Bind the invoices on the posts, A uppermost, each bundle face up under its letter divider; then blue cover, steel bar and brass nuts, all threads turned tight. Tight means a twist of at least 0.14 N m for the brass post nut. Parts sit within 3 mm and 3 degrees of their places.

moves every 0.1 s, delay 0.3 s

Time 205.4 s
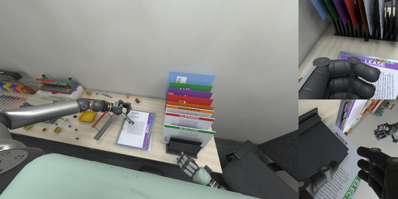C551 R550667277441525577434430472032t500474645i523523646m500523646r477524647e636589199 L472654352585548521511523403055t500594633i523522598m500522598r477522598e368581285 E510550

R551494499507490488500 L537501537503496497500
R551495504508490488500 L537501536502496497500e535516525
R551497508508489488500 L536501535502496497500e537514524
R551498511508489487500 L536501534502495496500e538514521
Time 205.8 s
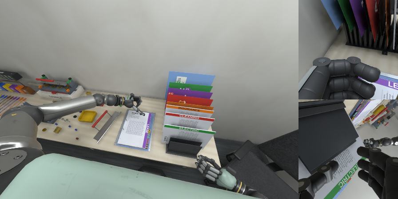C551 R574663273434528570428448454032t500474645i523523646m500523646r477524647e642569207 L489655369586543527517525405055t500594633i523522598m500522598r477522598e381591297 E510550

R551498512508489487500 L536502530502495496500
R544496518507491489500 L532504520503496497500
R536494525506492490500 L528506510503496497500
R523490535504494492500 L519506501
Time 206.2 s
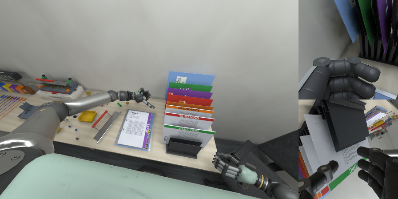C551 R596662276429534562429468437032t500474645i523523646m500523646r477524647e644560211 L505656386587537533524526407055t500594633i523522598m500522598r477522598e397598307 E510550

R513488544503496494500 L511504497501498498500
R509487549503496495500
R507486550503496496500 L500500499
R507486549502497496500
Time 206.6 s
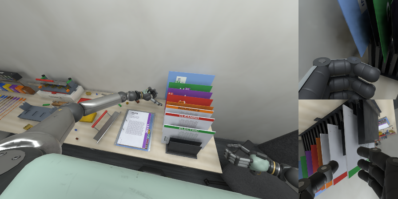C551 R612659288427539556434484426032t500474645i523523646m500523646r477524647e643559212 L517658392586533538529528409055t500594633i523522598m500522598r477522598e408604310 E510550

R508487548502497495500
R507487547502497495500
R505487544501497496500e493535537
R504487544501497496500e492528546
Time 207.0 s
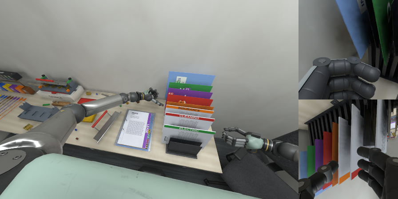C551 R617654310427541554438492422032t500474645i523523646m500523646r477524647e643569213 L519659391586532539531528409055t500594633i523522598m500522598r477522598e410605310 E510550

R501487544501498497500
R499486544500498498500
R497485544500499498500
R496486540
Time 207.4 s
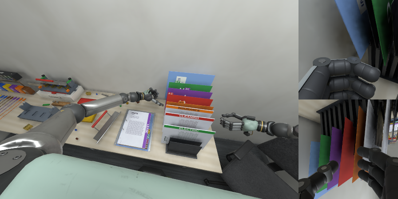C551 R620649330427544552441498419032t500474645i523523646m500523646r477524647e640584228 L519659391586532539531528409055t500594633i523522598m500522598r477522598e409605310 E510550

R496490528
R498493516
hold
hold
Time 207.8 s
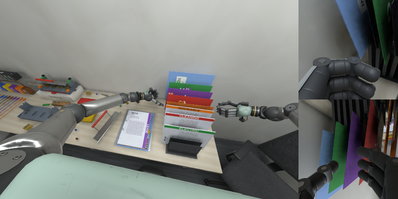C551 R620643349426545551443499418032t500474645i523523646m500523646r477524647e636585248 L519659391586532539531528409055t500594633i523522598m500522598r477522598e409605309 E510550

R499499498
hold
hold
hold
